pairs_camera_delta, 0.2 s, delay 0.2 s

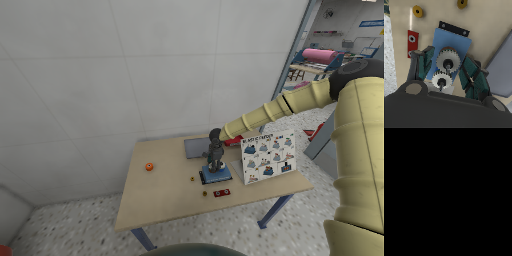R 134 231 807, 1 81 59, -19 -57 80, 68. Camera 785, 0 -81 -59

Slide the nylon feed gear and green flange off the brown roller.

position x=-1 y=+8 z=+5 rotation rx=+0.2 ry=-0.1 rz=+0.0
